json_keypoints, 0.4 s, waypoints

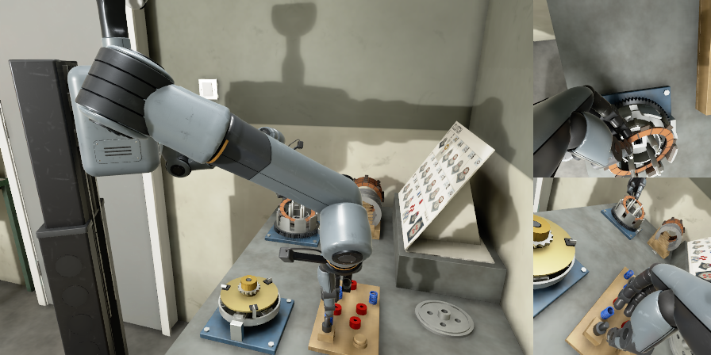R 438 -432 93, 0 0 -100, 40 92 0, 26, tips 17 26 124, 25 68 125, 6 68 124, -13 40 67. L 528 101 106, 4 -91 -41, -3 -41 91, 0, tips 16 -40 123, 24 -56 124, 6 -55 125, -14 -42 56. Base. Camera 194 -963 524, 22 93 -30, 97 -23 -1
{"right": {"points": [437.3, -431.9, 213.3, 428.6, -453.1, 93.3, 446.8, -411.0, 93.3], "thumb": [16.8, 25.6, 123.8], "index": [25.4, 67.7, 124.5], "middle": [5.6, 68.0, 124.4], "ring": [-13.1, 40.1, 67.3]}, "left": {"points": [523.3, 210.6, 154.7, 527.9, 97.0, 115.1, 528.6, 105.2, 96.9], "thumb": [16.5, -39.7, 123.0], "index": [24.3, -55.9, 124.3], "middle": [5.6, -54.7, 124.7], "ring": [-13.5, -42.2, 56.5]}, "base": [0.0, 0.0, 0.000]}

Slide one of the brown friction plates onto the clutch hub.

{"right": {"points": [437.2, -431.8, 213.4, 428.6, -452.7, 93.4, 446.7, -411.2, 93.5], "thumb": [16.9, 25.7, 123.8], "index": [25.5, 67.5, 125.0], "middle": [5.6, 67.4, 124.9], "ring": [-13.1, 40.3, 67.7]}, "left": {"points": [522.0, 211.0, 154.7, 526.6, 95.7, 118.7, 527.5, 107.2, 93.0], "thumb": [16.5, -34.4, 123.2], "index": [24.4, -61.9, 124.4], "middle": [5.6, -60.9, 124.9], "ring": [-13.5, -41.2, 58.5]}}
